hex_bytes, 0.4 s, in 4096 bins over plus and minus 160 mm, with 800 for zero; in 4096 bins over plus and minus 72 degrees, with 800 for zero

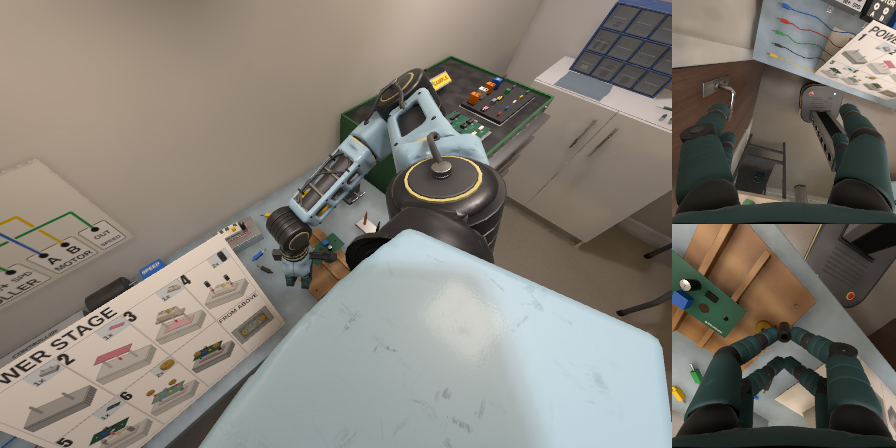R -89 630 266, 0 100 0, -7 0 -100, 8, tips 19 -11 131, 19 13 131, -19 6 130, -19 -6 130. L -516 228 -246, 0 100 0, 50 0 86, 112, tips 19 66 131, 19 -66 131, -19 -66 131, -19 66 131. Base. Head -60 56. Camera 1496, 0 83 56, 100 0 0

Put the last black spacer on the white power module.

58F48962F7FF8026FCFFF800800800800800800800800800800800800800800800800800800000800800800800800800800800800800800800800800800800800
